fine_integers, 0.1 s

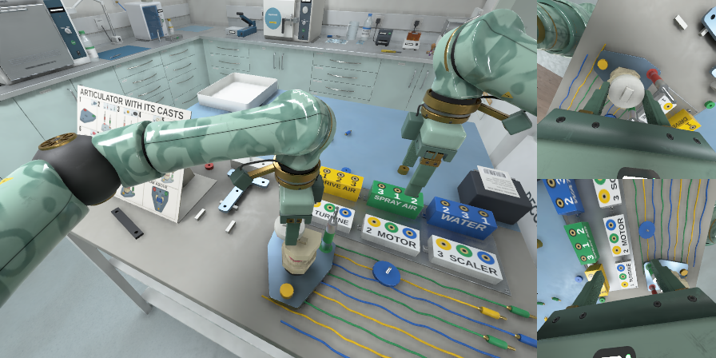R 469 -273 229, -1 0 -100, -93 37 1, 82. L 405 -42 159, 0 0 -100, 100 -1 0, 57. Base. Head 0 42. Camera 139 -1 515, 74 0 -67, 0 -100 0
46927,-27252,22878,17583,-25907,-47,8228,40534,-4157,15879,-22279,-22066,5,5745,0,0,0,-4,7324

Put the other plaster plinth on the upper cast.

46909,-27183,22898,17585,-25910,-45,8228,40103,-6164,15268,-22870,-21523,106,4948,-1,1,-1,16,7341
